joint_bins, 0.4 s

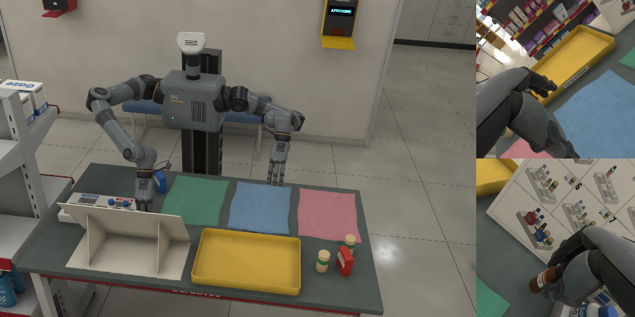R joints 92 45 -94 82 -109 49 -123, 640 -18 83, 0 0 -100, 98 19 0, 23, tips 17 24 123, 25 64 125, 6 63 125, -13 42 58. L joints -26 62 42 136 70 -82 19, 416 442 195, 0 0 -100, -100 0 0, 96, tips 17 13 122, 29 -106 123, 6 -107 125, -18 -107 121. Torso joints 591. Base. Camera 1857 524 1200, -83 -13 -55, -19 98 4

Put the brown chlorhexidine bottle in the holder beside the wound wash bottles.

142 140 139 133 147 145 113 21 128 129 128 128 128 128 128 127 127 128 128 127 128 128 128 128 128 128 128 255 128 128 128 128 128 128 128 128 128 128 128 128 128 128 128 128
